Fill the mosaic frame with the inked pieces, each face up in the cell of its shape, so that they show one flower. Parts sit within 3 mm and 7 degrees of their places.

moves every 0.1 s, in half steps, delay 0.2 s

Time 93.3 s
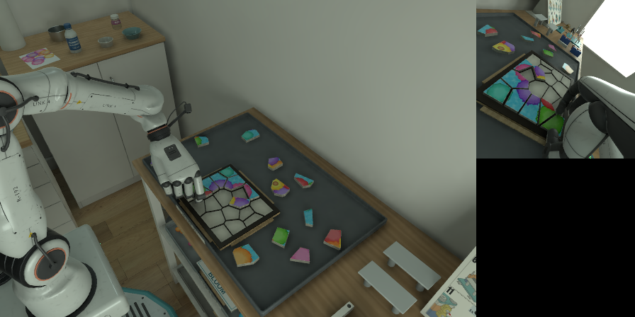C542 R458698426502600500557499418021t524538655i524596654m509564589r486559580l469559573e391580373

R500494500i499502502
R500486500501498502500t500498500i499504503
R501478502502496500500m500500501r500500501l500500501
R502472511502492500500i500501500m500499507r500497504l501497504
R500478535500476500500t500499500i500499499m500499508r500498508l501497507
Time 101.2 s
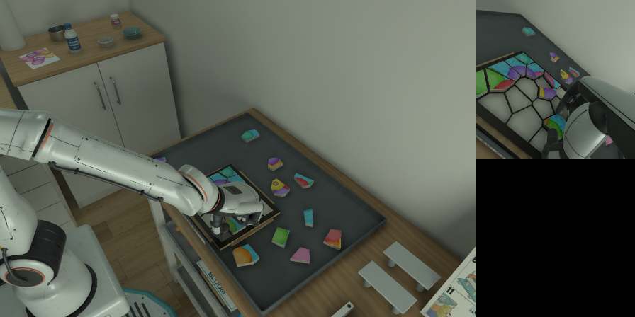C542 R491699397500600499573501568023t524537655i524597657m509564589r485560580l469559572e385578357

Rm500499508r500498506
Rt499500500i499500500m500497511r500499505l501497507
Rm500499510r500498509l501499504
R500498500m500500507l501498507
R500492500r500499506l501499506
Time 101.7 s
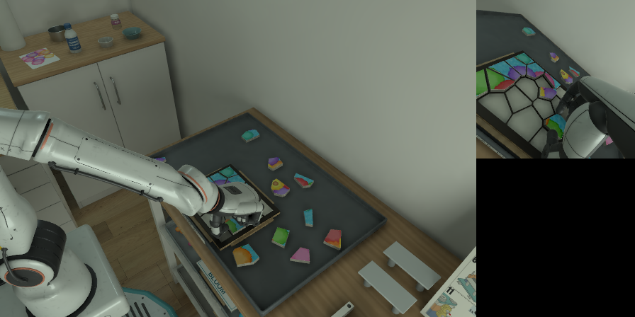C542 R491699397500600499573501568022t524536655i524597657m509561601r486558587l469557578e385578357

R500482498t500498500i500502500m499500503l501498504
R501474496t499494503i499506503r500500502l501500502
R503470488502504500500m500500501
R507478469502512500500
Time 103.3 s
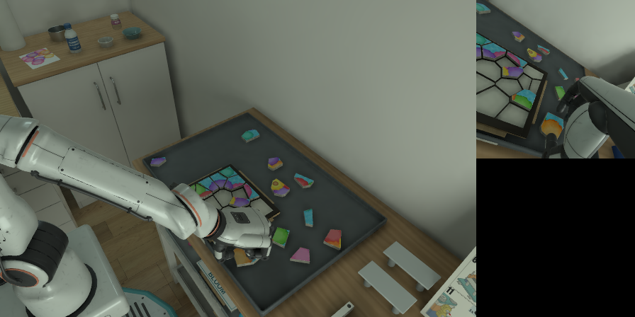C542 R498696375500600500590500544031t522530658i523603660m509562605r486557594l470555584e381578357

R498522500
R498518500t501503497i501497497
R500510500t501505497i501495497
R500504500
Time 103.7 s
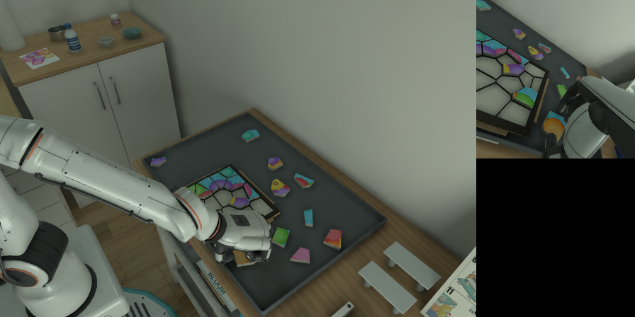C542 R497699375500600499590501544031t523530658i523603659m509562605r486557594l470555584e384578357

Rt500500501i500500501m500500499r500500499
R500500500t500502500i500498500m500500496r500501497l500501498
Rm500499495r500500496l500500496
Rm500500495r500500496l501500496
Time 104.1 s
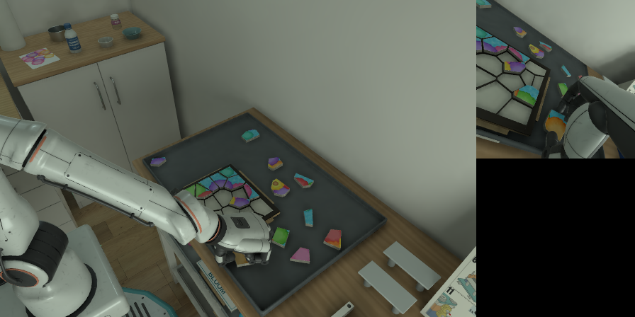C542 R498700375500600499590500544027t523533656i523600657m509562603r486557592l470556583e384578357

Rt500503499i500498499m500500495r500500496l501501496
Rt500504499i501497499m500500496r500500496l501501497
Rm500500496r500501496l500501497
R500498500t500505499i501496499m500500496r500501496l500501497
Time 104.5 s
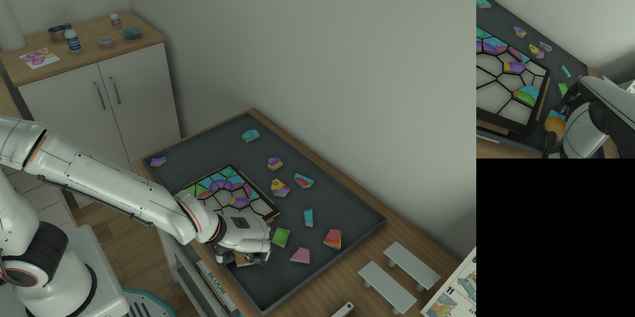C542 R498700375500600499590500544027t523533656i524600657m509562597r486557587l470557578e384578357

R500496500m500500496r500501496l500501497
R500488500m500501496r500501496l500501497
R500478500
R498470500500502500500m500502498r499502498l500501498
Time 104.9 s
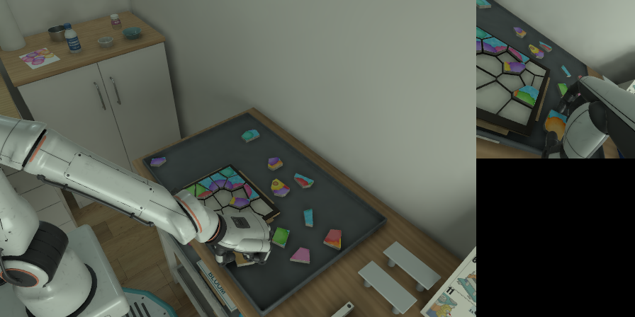C542 R498699375500600500590500544027t523533656i524600657m509563591r486558582l469558574e384578357

R498468501500504500500m500501498
R494474507500512500500t501506497i501494497r499502499
R489486512500520502500t500500499i499500500m500498516r500497513l501496512
R489496514500524502500t500498500i499502501
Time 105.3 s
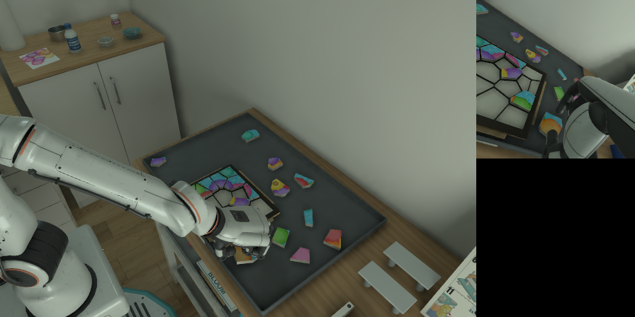C542 R497693376500600500592500540021t524538655i524596656m509564589r485560580l469559572e379578357

R491498510500520500500
R497498505
hold
R500500500500500500500
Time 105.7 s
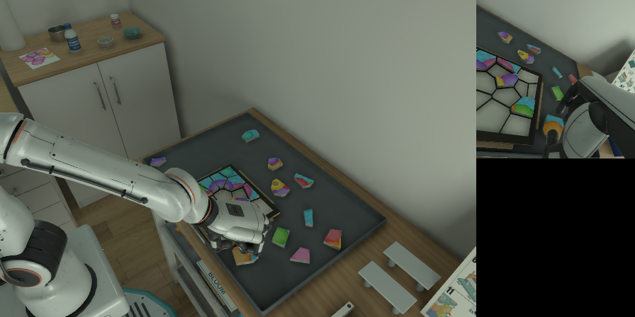C542 R495693378500600500596500527023t524536655i524597657m509562605r486557593l470555584e375578356

hold
hold
R499498498500496500500t500497500i500503500
R499496498500490500500t496492508i498508508
R499496496500480502500t496492512i498509512
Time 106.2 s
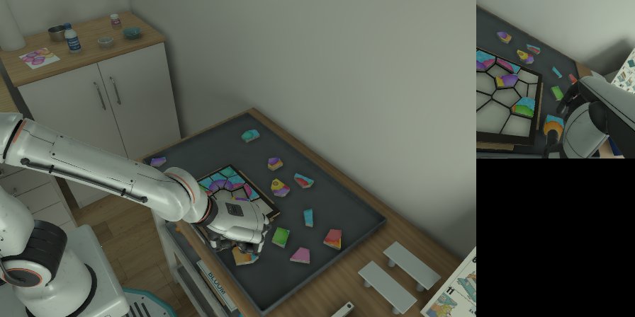C542 R495693378500600500596500529025t523534655i523600657m509562606r486557593l470555585e375578356

R497498493500468502500t498495509
R497500493500460502500t499498504i499502504
R497498493500454502500i500501501
R496500491499446504500
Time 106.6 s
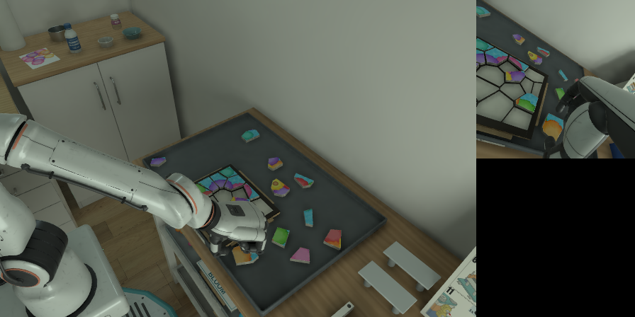C542 R495692377499600499588502548037t520527666i521608669m509562606r486557593l470555585e378578357

R496500489499436504500t501499501
R495500486497428503500t502498501
R493500486497424503500
R493500486497420505500
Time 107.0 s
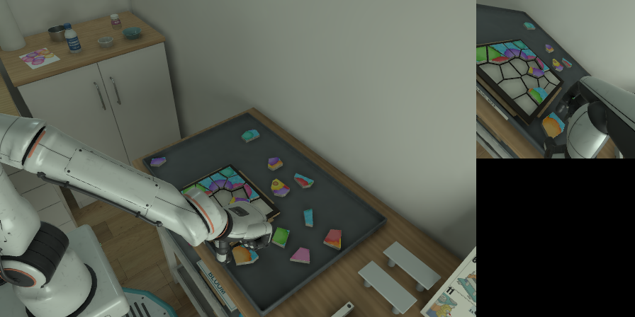C542 R494692374499600496556504582038t521526668i521608669m509562606r486557593l470555585e389578356

R494500484495420505500
R493500486495424503500
R493502488497434503500
R494502490497448503500
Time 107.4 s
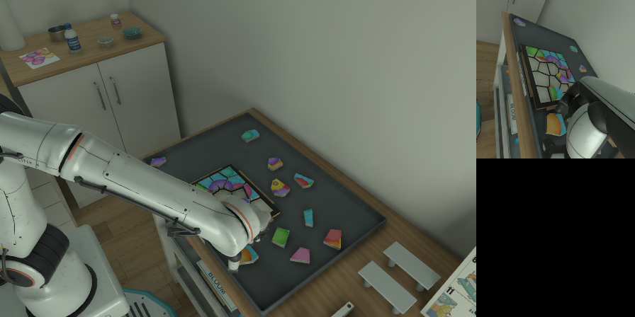C542 R493692371502600492500508600039t522525668i521608669m509562606r486557593l470555585e404581354

R496500493497468503500
R497500495497484503500
hold
hold
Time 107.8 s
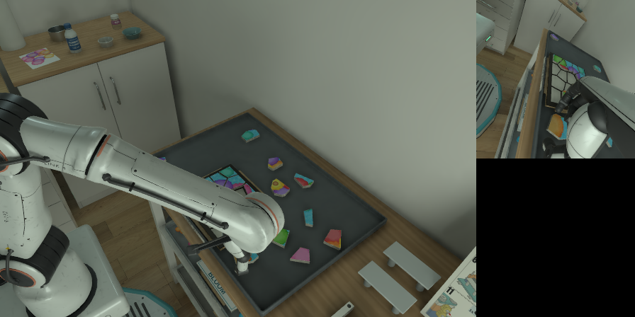C542 R492692370503600492473509596039t522525668i521608669m509562606r486557593l470555585e410582354

hold
R498506501
R498512501
R498514500
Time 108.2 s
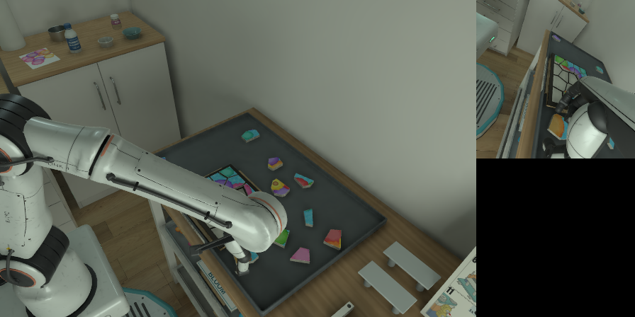C542 R492693370502600491473509596039t522525668i521608669m509562606r486557593l470555585e411583354

R498512500
R498508500
hold
R500500498
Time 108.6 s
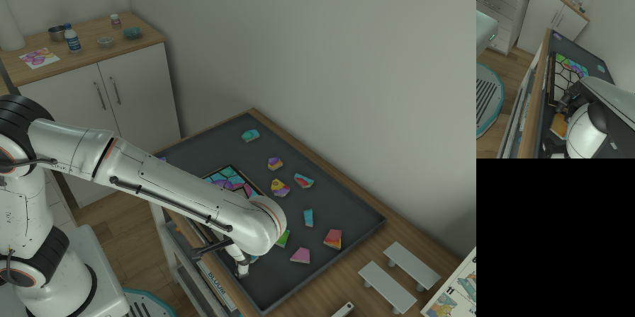C542 R492696370502600491473509596039t522525668i521608669m509562606r486557593l470555585e412583354

R505498497
R510498494
R513500491
R513500491
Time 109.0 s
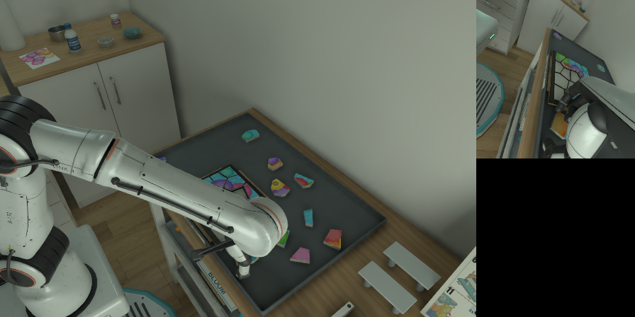C542 R493696369502600491473509596039t522525668i522609669m509562606r486557593l470555585e413583354

R510498494498500500500
R502492499
R500490502t500502496
R501492504502500500500t501505490i500499499
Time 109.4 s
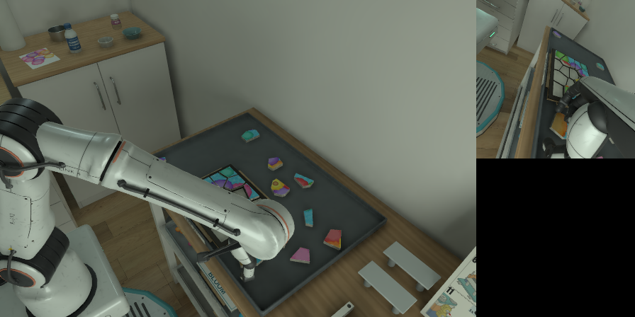C542 R495695368502600491473510596039t522525667i522609669m509562606r486557593l470555585e415584353

R508500508506500501500t501505491
R517506516510500502500t500501501i500497498m500500499
R524508522512500503500t500503503i501493497m500500496r500501497l501501497
R520506521510500502500t500501497i501496491m499500500r500500501l501500500
